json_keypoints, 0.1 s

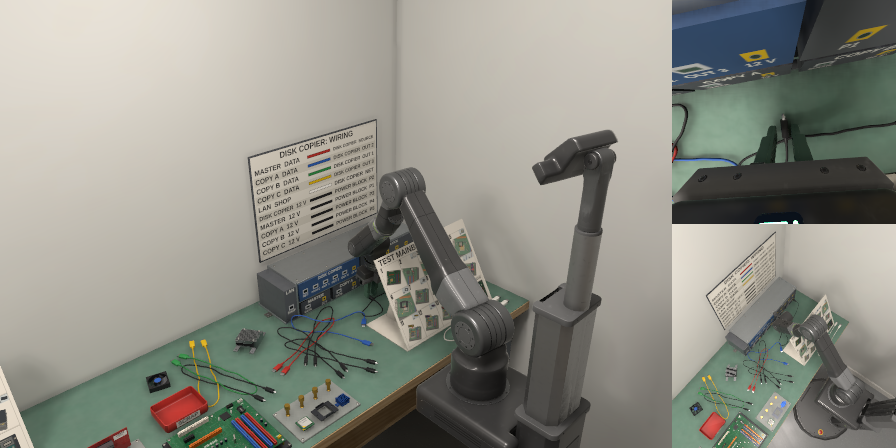R 646 -160 28, 16 -1 -99, -9 -100 0, 20. Base. Camera -664 1061 1189, 69 -57 -44, -65 -76 -4
{"arm": {"points": [626.1, -158.1, 146.5, 647.5, -140.0, 28.1, 643.9, -179.6, 28.1]}, "base": [0.0, 0.0, 0.000]}

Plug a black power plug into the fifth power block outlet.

{"arm": {"points": [627.2, -158.9, 132.6, 648.3, -140.4, 14.2, 645.2, -180.1, 14.1]}, "base": [-0.1, 0.1, 0.000]}
